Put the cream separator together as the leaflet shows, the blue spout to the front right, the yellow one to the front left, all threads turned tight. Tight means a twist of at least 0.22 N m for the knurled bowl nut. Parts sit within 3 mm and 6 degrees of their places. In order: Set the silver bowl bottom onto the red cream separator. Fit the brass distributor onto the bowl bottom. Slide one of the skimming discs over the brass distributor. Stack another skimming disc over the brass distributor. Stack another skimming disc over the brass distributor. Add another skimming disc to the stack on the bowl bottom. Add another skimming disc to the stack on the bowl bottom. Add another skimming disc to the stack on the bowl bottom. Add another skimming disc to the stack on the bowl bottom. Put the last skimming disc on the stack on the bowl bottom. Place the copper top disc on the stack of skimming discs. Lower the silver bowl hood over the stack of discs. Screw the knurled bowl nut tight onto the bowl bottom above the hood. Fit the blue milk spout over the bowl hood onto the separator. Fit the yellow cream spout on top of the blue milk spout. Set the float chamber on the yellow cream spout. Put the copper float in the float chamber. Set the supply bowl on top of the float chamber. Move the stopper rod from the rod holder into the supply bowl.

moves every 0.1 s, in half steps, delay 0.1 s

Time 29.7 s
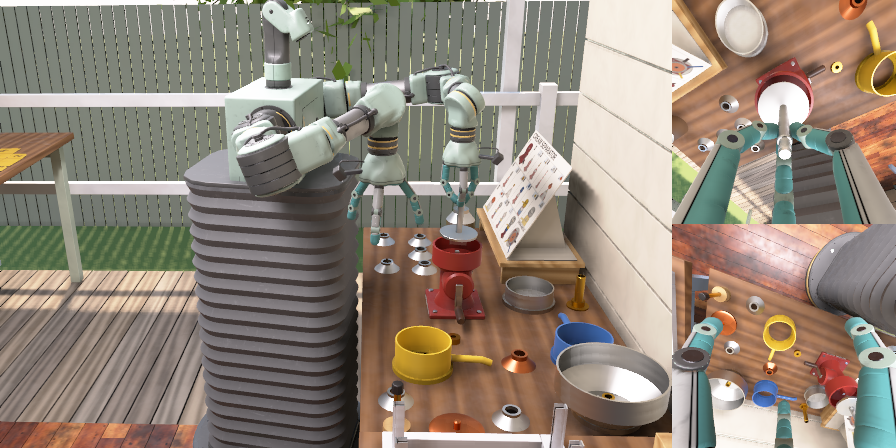C521 R519628579500600500522500598142t500418647i571541647m429541647e466583534 L571641654501600500499500400008t500515647i512493646m494496645e567584724

hold
hold
L496502505498500499500t501479488i481521483m511508492
L493510506494500498500
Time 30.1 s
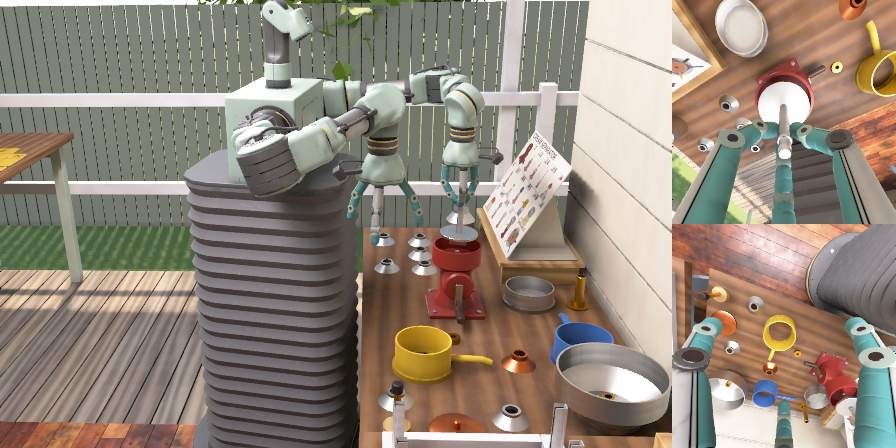C521 R519628579500600500522500598142t500418647i571541647m429541647e466583534 L571642654501600500499500400008t500515647i513494646m495496645e567584724

L492516508
L492516508495500496500
L495516507t501479488i481521483m510508493
L497518503
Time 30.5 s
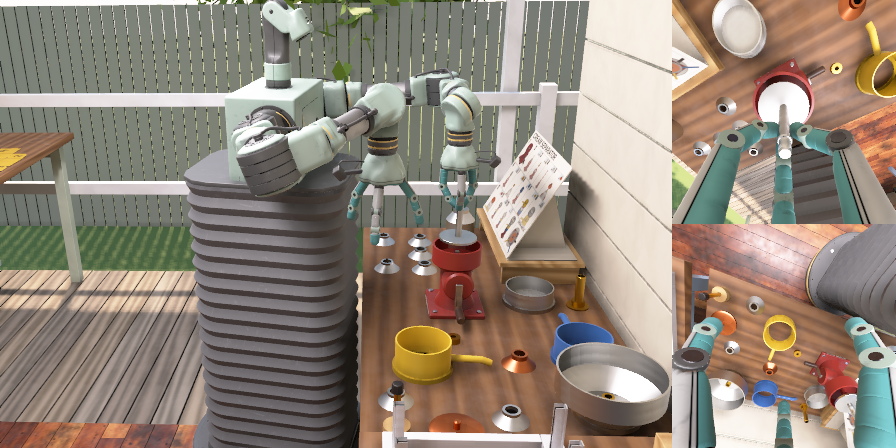C521 R519628579500600500522500598142t500418647i571541647m429541647e466583534 L570645655502600497499497400008t500515647i513494646m494496645e568587727

L497516501498500499500
L497512501t501479488m509507494
L497506503
hold
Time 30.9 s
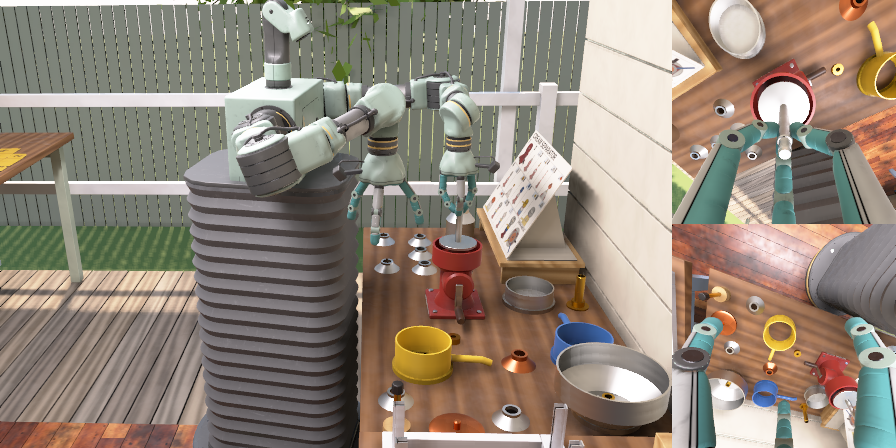C521 R519628579500600500522500598142t500418647i571541647m429541647e466583534 L570648654503600497499497400008t500515647i513494646m494496645e568589727

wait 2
Lt501479487m508507494
Lt501479487m507507494
L498500504500492500500t501479488
L498500504499478502500t501479488m507507495
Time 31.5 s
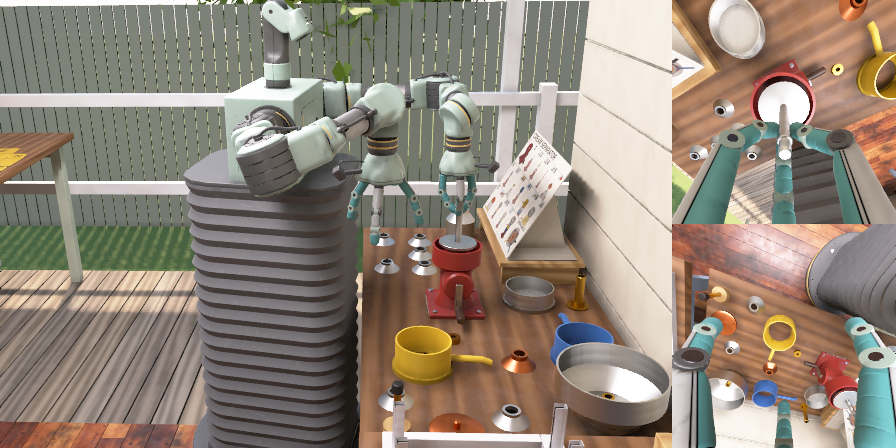C521 R519628579500600500522500598142t500418647i571541647m429541647e467583534 L570648654503600497499497400008t500515646i513494646m494496645e568589727

L498502504499464502500t501479488
L498500504499456502500t501479488
L498500504499452502500t501479488m506507496
L499500502499452502500t502479488
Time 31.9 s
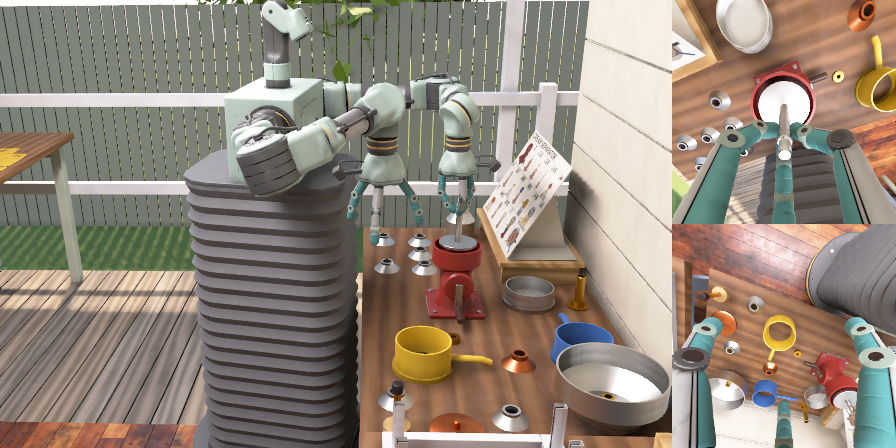C521 R518628579500600500522500598142t500418647i571541647m429541647e467583534 L570648655503600497519496402008t500515646i513494646m494496645e568591727

L497496501497456501500t502478487
L497496501498468499500t502478487
L497494503500500500500t502478488i479520483
Lt502479488m505507496
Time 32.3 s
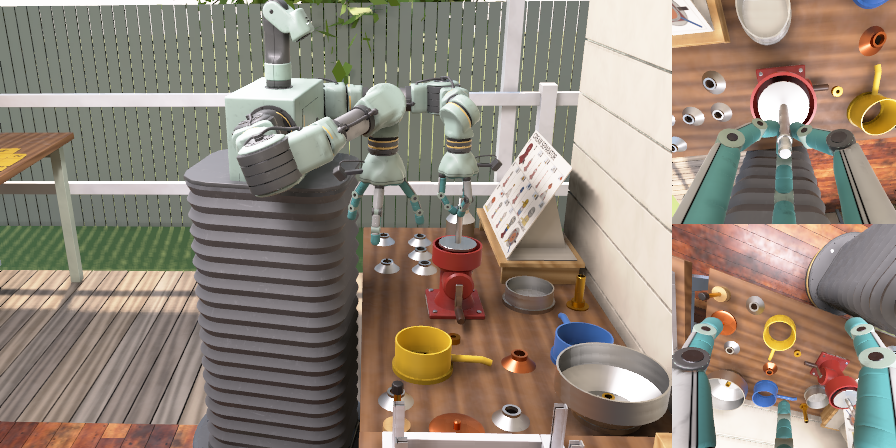C521 R519628579500600500522500598142t500418647i571541647m429541647e466583534 L570649655503600497541496409008t500515646i515495646m494497645e568592727

Lt502479487
Lt502478487i478519482m504506496
Lt502478487
Lt502479487
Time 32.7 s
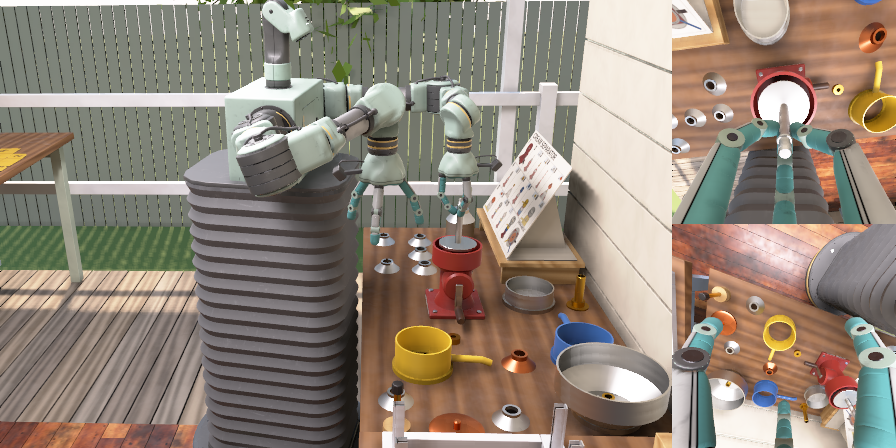C521 R519628579500600500522500598142t500418647i571541647m429541647e466583534 L570649655502600497535497407008t500515646i514494646m494498645e568592727

L497494503499512497500t502479487
L497494503499530497500t502479488m505504497
L498498504501536498500t502479488
L499504502500526500500t502479488
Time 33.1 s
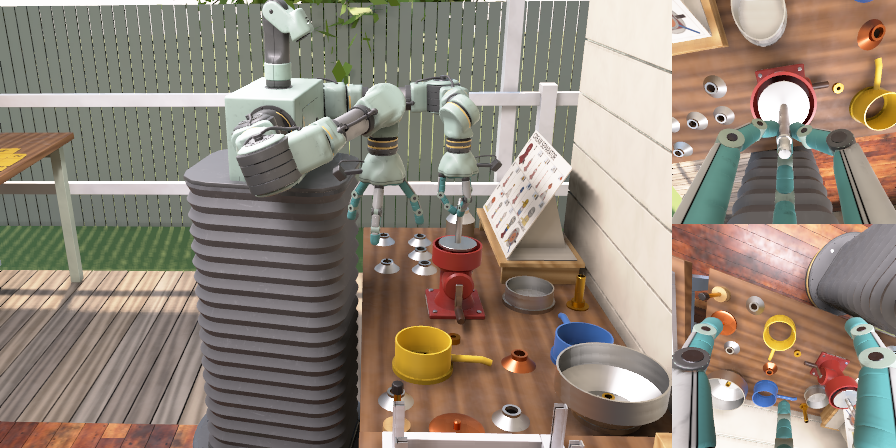C521 R519628579500600500522500598142t500418647i571541647m429541647e466583534 L570649655503600497526496404008t500515646i514494646m493498645e568591727

L499508502t502479488
L497508501t502479488
L498510504t502479488
L497510503t502479488i478520482
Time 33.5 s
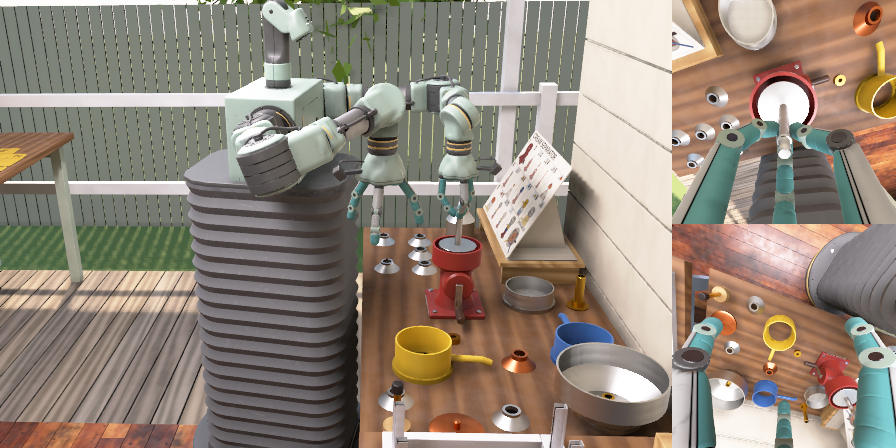C521 R519628579500600500522500598142t500418647i571541647m429541647e466583534 L570650655502600497518497402008t500515646i514494646m493498645e568592727

L497510503t502479488m505504497
L497506501t502479488
L499502502t502479488
Lt502479488
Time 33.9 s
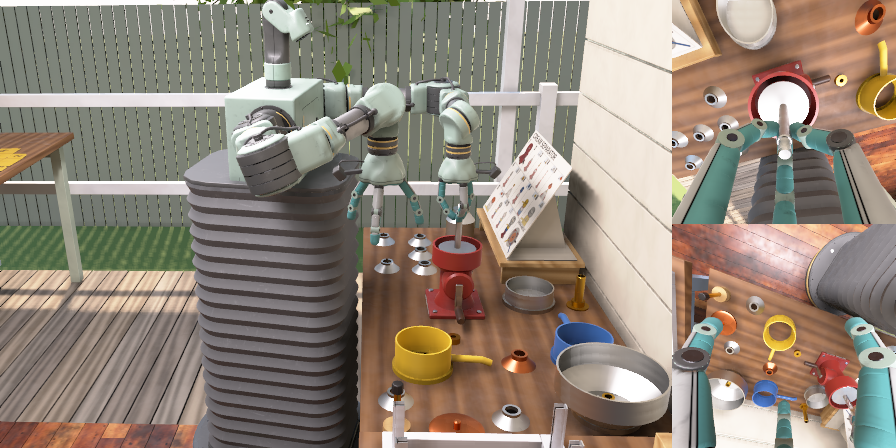C521 R518628579500600500522500598142t500418647i571541647m429541647e466583534 L570652654502600497518496402008t500515646i514494646m493498645e568593727

Lt502479488m505503497
Lt502479488
Lt502479488
L498504504t501485492i483513488m503502498
L498502504t500495498i495505497m501501499
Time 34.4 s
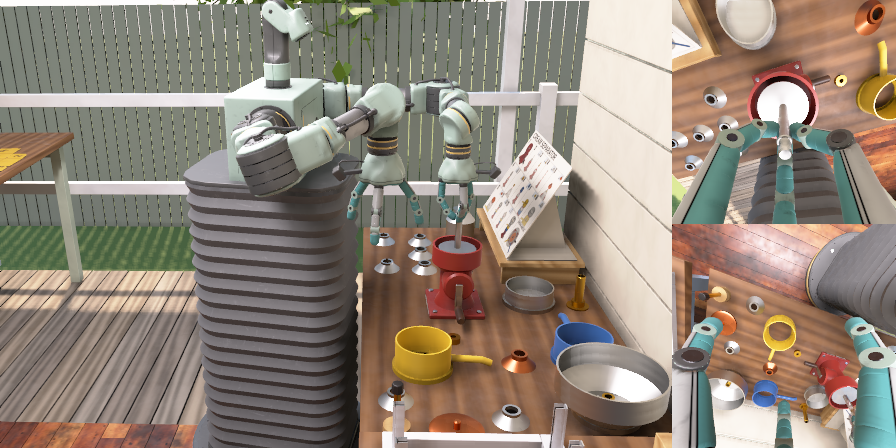C521 R518628579500600500522500598142t500418647i571541647m429541647e467583534 L570652654502600497518496402008t500515646i514494646m493497645e568593727

Lt500501500i501500500m499500500
L500500504t500502500i502500500m498499500
L500494504t500503500i503499500m497498500
L500476504t500504500i504499500m495497500
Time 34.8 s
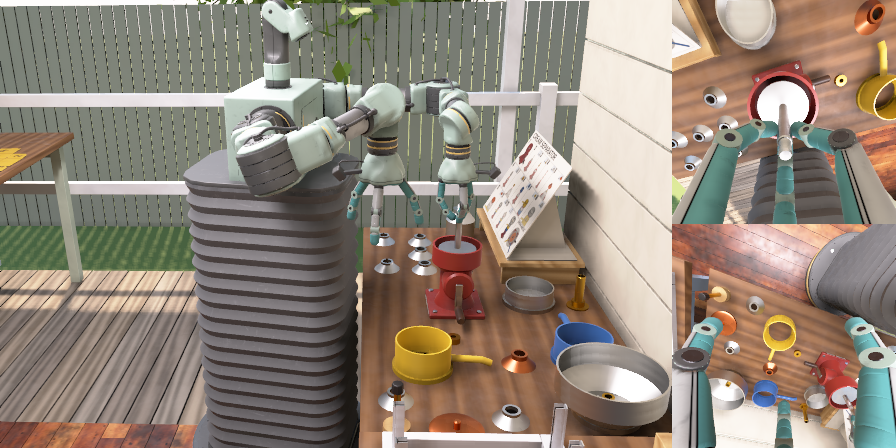C521 R519628579500600500522500598142t500418647i571541647m429541647e467583534 L570653654502600497518496402014t500518646i516492646m491497645e568593727

L498454504502500501500t500514500i511493500m485490501
L497426503t500516499m484489501
L496408500504500502500t500509500m487491502
L497396501504500502500i504497500m493495501
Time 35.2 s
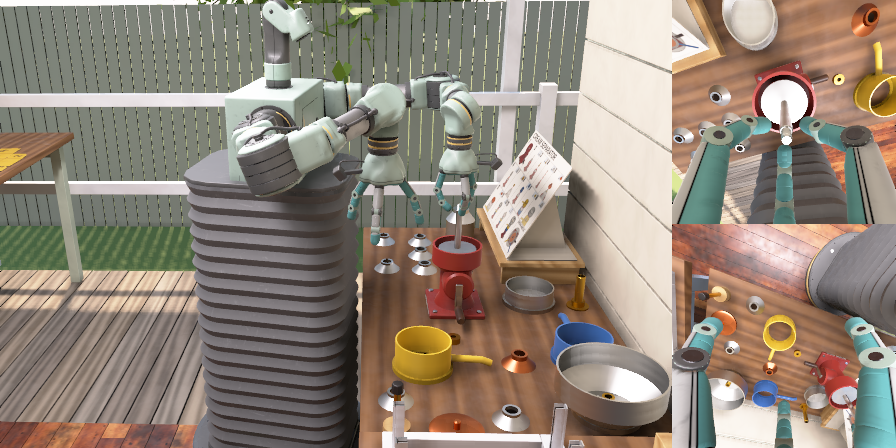C521 R519628579500600500522500598142t500418647i571541647m429541647e466583534 L570643655502600498518497402042t500533646i525486646m476487646e567586727

L497398501503500503500
L498414504
L498436504
L498464504502500501500
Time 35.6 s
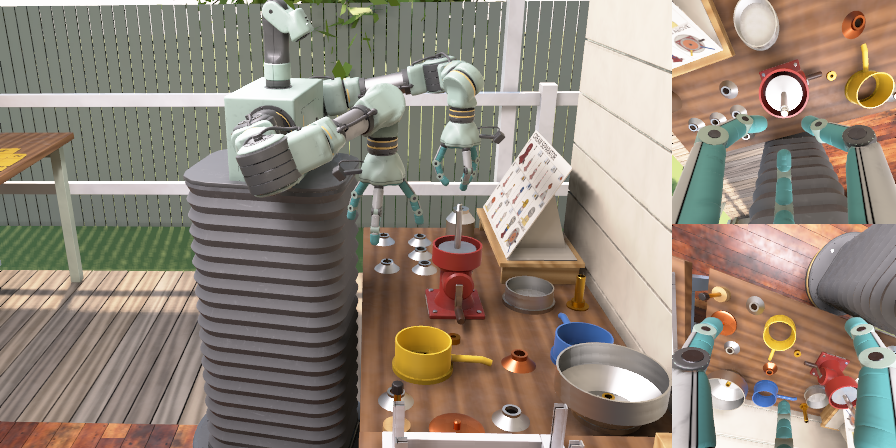C521 R518628579500600500522500598142t500418647i571541647m429541647e467583534 L570628655500600499518499402045t500531647i527485646m474485647e566575725

hold
L497494503
hold
hold
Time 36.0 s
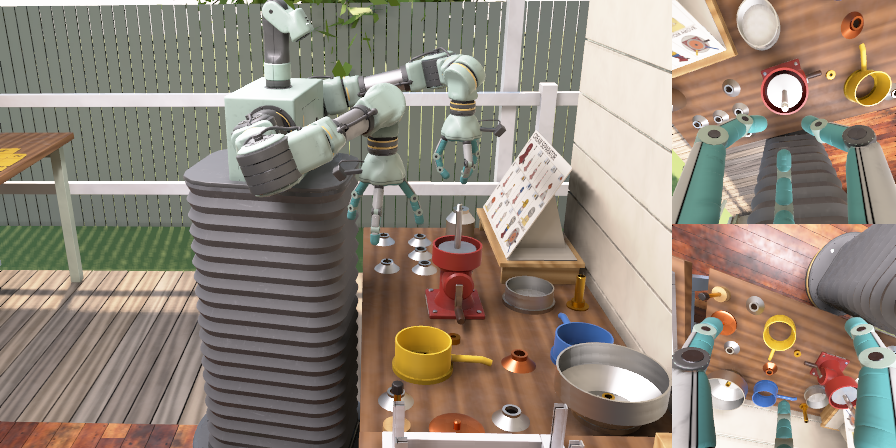C521 R519628579500600500522500598142t500418647i571541647m429541647e467583534 L570626655500600500518500402045t500531647i527485646m474485647e565573725

hold
B499500496
B497500486
B494501472
B491501458
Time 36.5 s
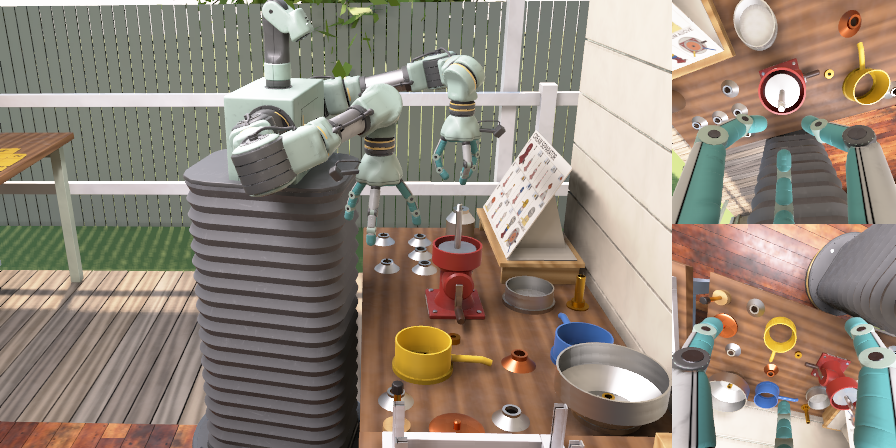C521 R514628577500600500526500597142t500418647i571541647m429541647e460583534 L568626651500600500515500401045t500531647i527485646m474485647e566573721

B488501445
L495496502 B486502435
B485503428
B484503424
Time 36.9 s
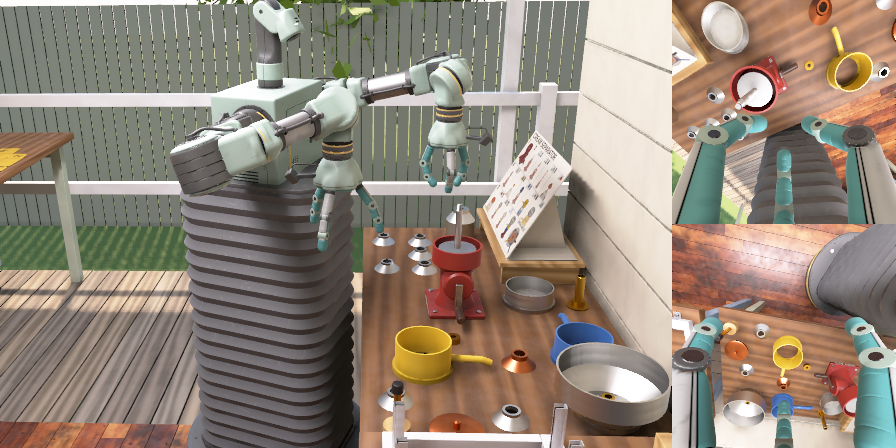C521 R489628570500600500543500590142t500418647i571541647m429541647e429583538 L556626633500600500497500400045t500531647i527485646m474485647e566573703

B484502422
B484502424
B485502428
B486502436
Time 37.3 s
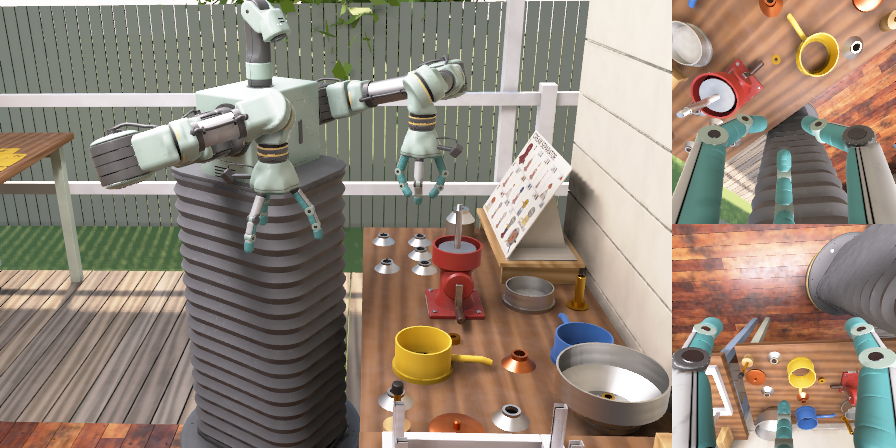C521 R459628568500600500561500579142t500418647i571541647m429541647e393583549 L537626615500600500475500403045t500531647i527485646m474485647e563573680

B488502445
B491501457
B494501470
B497500485
